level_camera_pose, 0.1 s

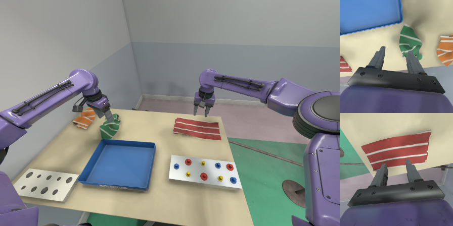R 171 444 455, 0 100 0, -98 0 19, 50. L -334 425 408, 0 100 0, -90 0 43, 59. Base. Head 3 44. Camera 1396, 0 70 72, 100 0 0
R543611364500600500402500519050 L417606352500600500410500543059 B500500500 E500500

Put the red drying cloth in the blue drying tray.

R543615365
